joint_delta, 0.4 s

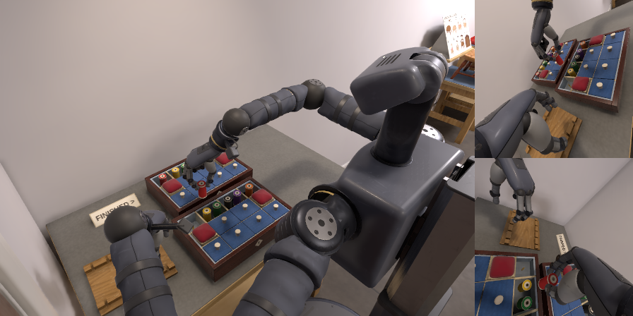R joints 97 -3 -87 89 -107 64 -137, 449 216 169, 0 0 -100, 58 82 -1, 17, tips 14 30 124, 24 60 125, 6 63 125, -10 43 56, -22 42 51. L joints 114 111 -99 124 106 -72 -25, 347 413 153, 0 0 -100, -78 62 0, 60, tips 15 -9 125, 24 -84 125, 6 -84 125, -10 -40 66, -21 -39 60. Torso joints 647. Base. Camera -129 578 776, 60 -52 -60, -65 -76 0

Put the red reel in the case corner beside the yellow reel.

R487412477424507456455485t501512497i499494498m500495498r500500500l500500500 L500499501501500499502500t500500500i500500500m500500500r500500500l500500500 B500500500
